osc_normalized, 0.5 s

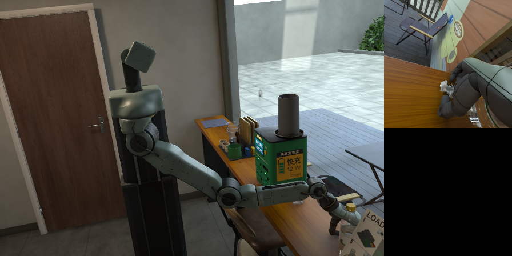R 302 753 1, 0 0 -100, 44 90 0, 30, tips 22 22 129, 22 90 131, 8 52 90, -13 48 80. Base. Camera 1260 7 881, -94 15 -31, 19 98 -11

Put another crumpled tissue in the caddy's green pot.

[0.001, 0.001, -0.025, 0.000, 0.000, 0.000, 0.57, 0.000, 0.024, -0.009, 0.000, -0.030, -0.003, 0.000, 0.000, 0.000, 0.000, 0.000, 0.000, 0.000, 0.000, 0.000]
